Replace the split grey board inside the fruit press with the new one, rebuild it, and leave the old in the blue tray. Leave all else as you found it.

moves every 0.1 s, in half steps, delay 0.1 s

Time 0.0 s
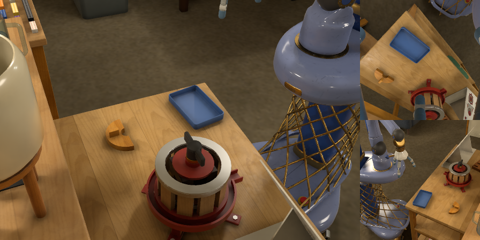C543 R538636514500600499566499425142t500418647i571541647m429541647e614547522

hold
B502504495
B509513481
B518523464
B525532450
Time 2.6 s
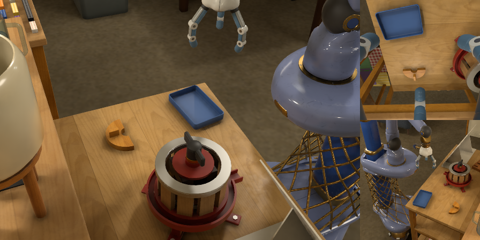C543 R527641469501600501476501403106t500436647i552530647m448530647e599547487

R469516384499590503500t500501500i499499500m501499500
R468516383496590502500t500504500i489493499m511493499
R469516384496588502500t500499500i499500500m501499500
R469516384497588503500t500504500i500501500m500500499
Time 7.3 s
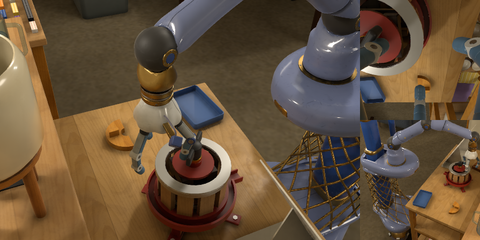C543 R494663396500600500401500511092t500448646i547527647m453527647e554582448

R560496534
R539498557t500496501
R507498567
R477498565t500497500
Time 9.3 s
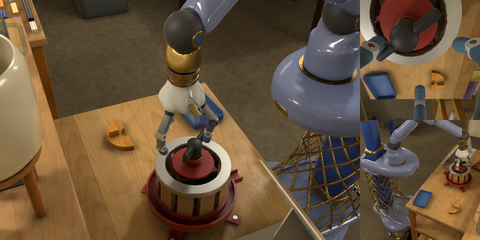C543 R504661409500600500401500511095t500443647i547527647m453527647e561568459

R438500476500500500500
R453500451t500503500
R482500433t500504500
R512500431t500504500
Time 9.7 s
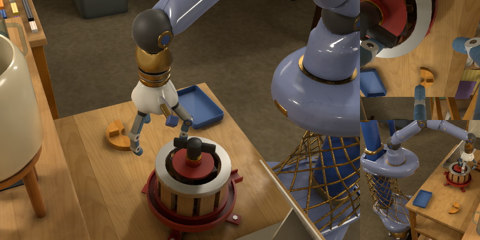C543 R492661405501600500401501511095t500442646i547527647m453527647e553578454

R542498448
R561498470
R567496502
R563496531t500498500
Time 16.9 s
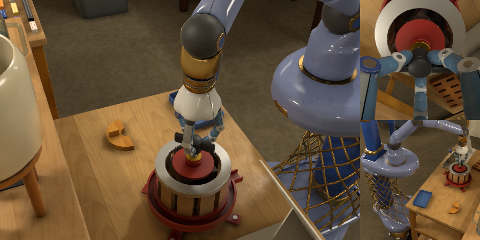C543 R514660401500600499569499428024t500480647i516510646m482512647e555570466

R498494501501412502500
R500496500500446500500
hold
R500498500500498500500
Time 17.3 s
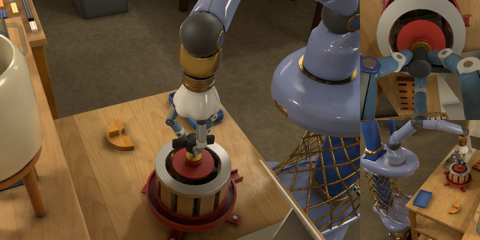C543 R513659401500600500596500472024t500480647i516510646m482511647e552572469

hold
R502494499
R501478502
R505460502500502500500
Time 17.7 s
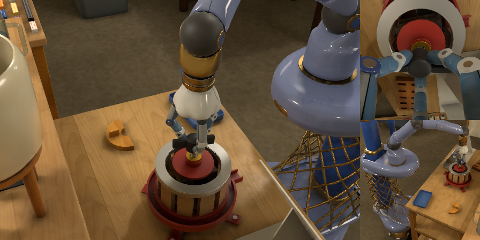C543 R513659401500600500596500472024t500480647i516510646m482511647e552572469

R529448506500510500500
R560452510500520500500m526480482
R585492514500544500500e551456516
R602538515499568498500
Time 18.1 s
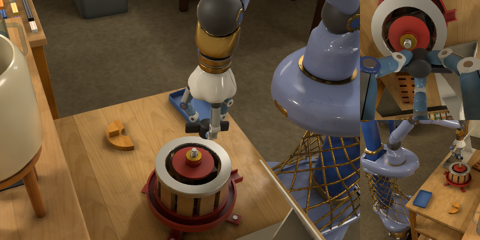C543 R522650403499600499592500460024t500480647i516510646m482511647e558565472

R605562518499578498500
R608568519501582497500
R598574517501582497500
R585584514499582498500
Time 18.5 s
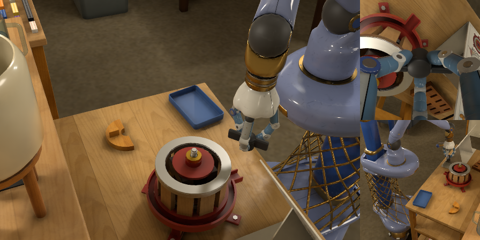C543 R543662406500600500559500420024t500480647i516510646m481511647e570558471

R571596511500580500500
R558604511500574500500
R538612507499554498500
R524612504499530498500
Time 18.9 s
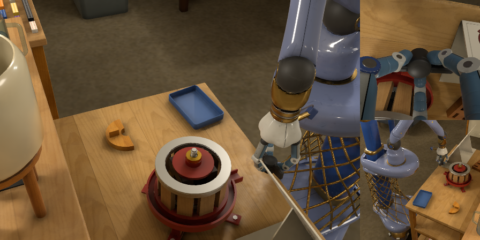C543 R560687409500600500498500400024t500480647i516510646m481511647e573560461

R510592502500512500500
R503564503
R501530502i477485485
R500508500
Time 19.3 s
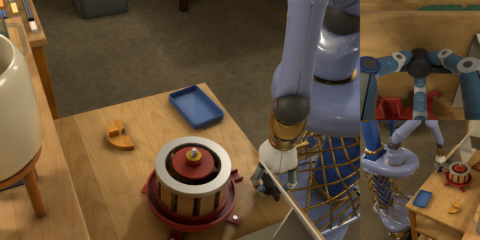C543 R562706410500600500489500401024t500480647i516510646m481511647e568570447

hold
hold
hold
R500502500
R500508500
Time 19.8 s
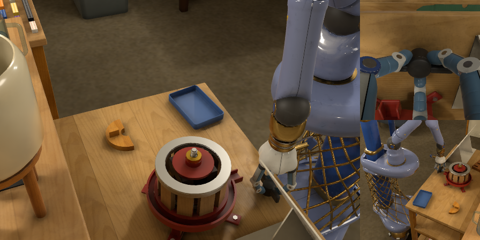C543 R562706410500600500489500401024t500480647i516510646m481511647e568571446

R500510500
R500508500
R500508500
R500508500
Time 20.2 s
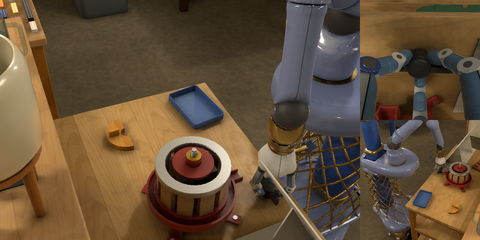C543 R562709410500600500489500401024t500480647i516510646m481511647e568572445

R500508500
R500498500
hold
hold
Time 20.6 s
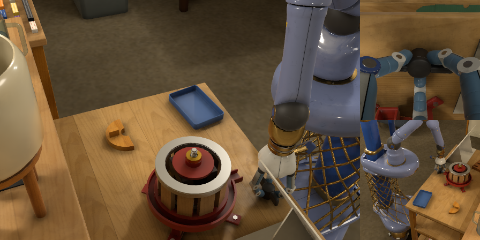C543 R562709410500600500489500401024t500480647i516510646m481511647e568573444

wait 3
R498498501t500505496i494496496m509492494
Rt500493498i505503499m494503499
Rt500493497i505504499
Rt500493497i505505499m495504499
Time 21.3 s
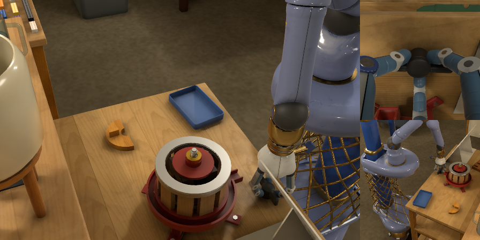C543 R561709410500600500489500401027t500477646i517509645m480511646e568573444

R500500500t500488500i507505500m493506500
Rt500490502i509505501m492505501
Rt500494503i509504502m494503501
Rt500499502
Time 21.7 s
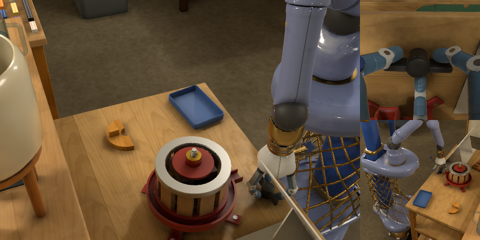C543 R561709410500600500489500401045t500467644i523515645m474516645e567573444

hold
Rt500501500
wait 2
R500470500t500501500i499499500m501500500
R497438499499502498500t500507499i492495498m508496498
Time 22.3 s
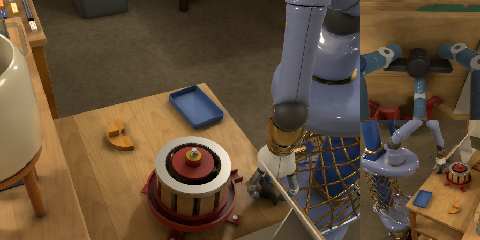C543 R561709410500600500489500401055t500464646i531518646m469518646e567573444

R491408500499508498500t500502500i498499500m501499500
R481388498500518500500t500505499i494497499m506496499
R463382495502548499500t500499500i502502501m498501501
R440390490502580499500i502501501
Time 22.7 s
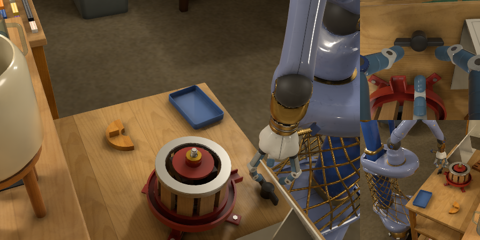C543 R559690409500600499482499402046t500468646i526515646m473515646e572562457

R418408485501598497500t500498501
R401420482499606498500
R392432481502606499500
R389438483503604501500
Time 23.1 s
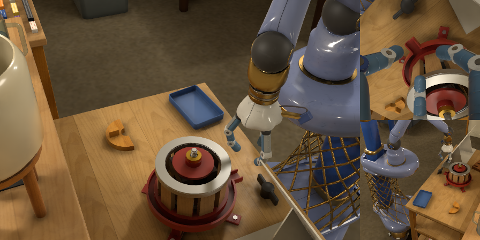C543 R543669406501600499423500436049t500467647i528516647m472516646e576558463

R386440482501596502500
R393450483501580502500
R421488486501552502500
R455526492501522502500
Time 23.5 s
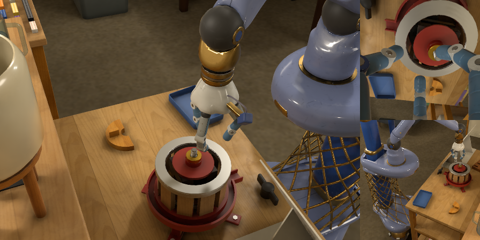C543 R519655402501600500400501501050t500467647i528516647m472516646e570563458

R479524497
hold
R500500500498500501500
hold
